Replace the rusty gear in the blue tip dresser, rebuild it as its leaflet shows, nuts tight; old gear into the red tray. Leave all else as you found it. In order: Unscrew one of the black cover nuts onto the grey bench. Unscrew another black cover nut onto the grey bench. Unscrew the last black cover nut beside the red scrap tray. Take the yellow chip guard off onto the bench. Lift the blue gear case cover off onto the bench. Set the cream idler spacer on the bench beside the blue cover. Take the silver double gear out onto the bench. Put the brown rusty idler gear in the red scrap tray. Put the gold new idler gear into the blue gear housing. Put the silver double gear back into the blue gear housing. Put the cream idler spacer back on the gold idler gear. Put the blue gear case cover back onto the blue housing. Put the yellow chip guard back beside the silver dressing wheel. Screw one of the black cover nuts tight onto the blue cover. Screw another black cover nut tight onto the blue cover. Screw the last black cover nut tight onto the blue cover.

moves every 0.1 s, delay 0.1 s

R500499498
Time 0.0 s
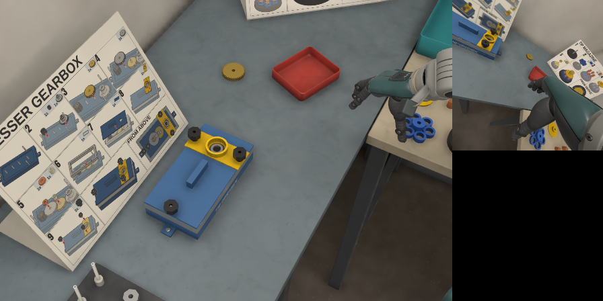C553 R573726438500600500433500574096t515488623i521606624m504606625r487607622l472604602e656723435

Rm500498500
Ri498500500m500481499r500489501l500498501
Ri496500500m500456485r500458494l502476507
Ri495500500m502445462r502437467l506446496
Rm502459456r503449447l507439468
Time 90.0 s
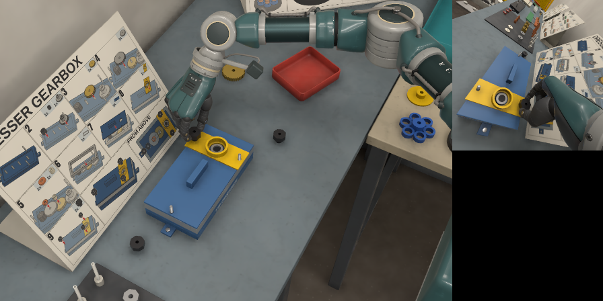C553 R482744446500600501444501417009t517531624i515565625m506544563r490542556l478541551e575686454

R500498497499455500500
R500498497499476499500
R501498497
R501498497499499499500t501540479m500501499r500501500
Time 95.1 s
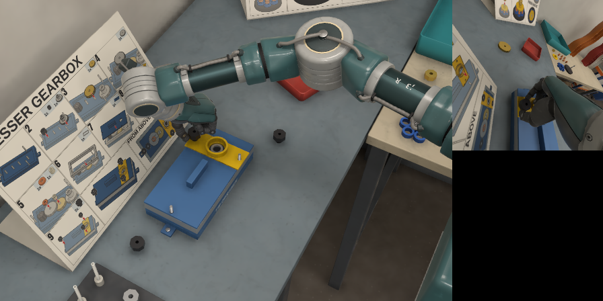C553 R482744446500600500583500556013t515528625i515568626m506543574r490541566l479539560e541677433

R500499498500481500500t500507498i501492498m500500499r500500499l500500499
R500499499500465500500t500513496i502486496m500500497r500500497l501500497
R500499500501450501500t501516495i503482495e525485523
R500498500501444501500m500500497r500500497
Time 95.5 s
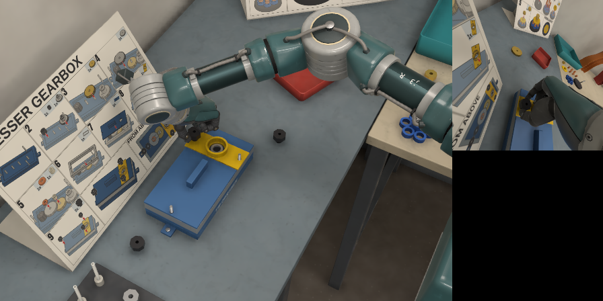C553 R482744446501600500561500579010t515530624i515567625m507544573r490541565l479539559e545674437

R499498500500443501500t502516495i503483495m500500497r500500497l501500497e537483526
R498498500500443500500t502517495m500500497
R499498499500442500500m500500497r500500497
R499498499500442501500m500500497r500500497l500500498e545495522
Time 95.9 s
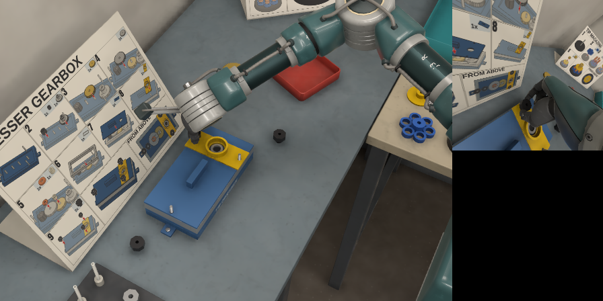C553 R482744446501600500482500598010t514529624i515565625m507544569r490540561l480539555e560667448

R498498499500444501500
R498498499500450501500m500500497r500501498l500501498e533497512
R498498499500456501500e524492507
R499499498499460501500
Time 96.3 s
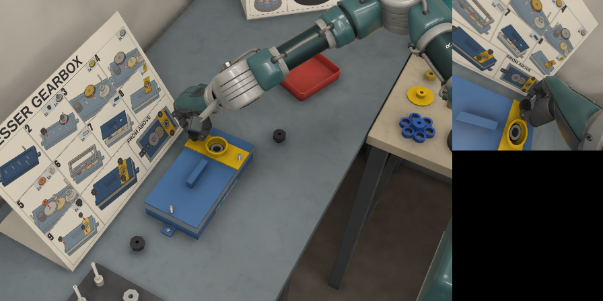C553 R483744445501600500416501554010t514529624i515565625m507544566r490540558l479539553e577665455

R499499498499466501500t503518495m500501498r499501499l500501499
R499498498499470501500
R499498498500472500500
R498498497499471500500i502485495r500501499l500501499
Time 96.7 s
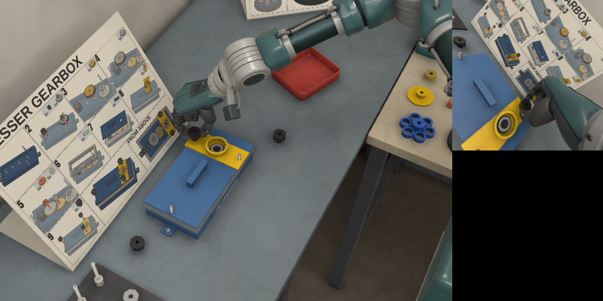C553 R483744446500600500400500505011t515529624i515565625m507545563r490542557l479541552e582664457

R499498497499469500500e502535503
R499498497499467501500
R500498497499466501500e492544497
R499498497499460500500e479545491
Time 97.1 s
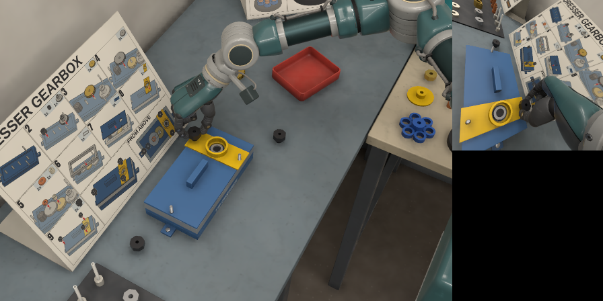C553 R482744446500600501408501461011t516528625i515564625m507545563r490542556l478542551e582675457

R500499498499451499500
R501499497498444499500
R501499496498442500500t499519494r500501500
R501498496498456500500
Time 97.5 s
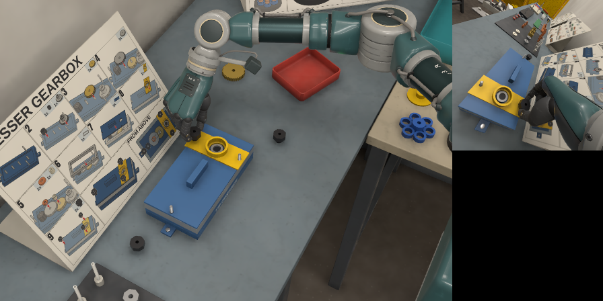C553 R482744446500600501454501411011t518529625i515565625m507545563r490542556l478542551e569687452

R501498496499479499500
hold
Rt498518494
Rt498517495i502486496
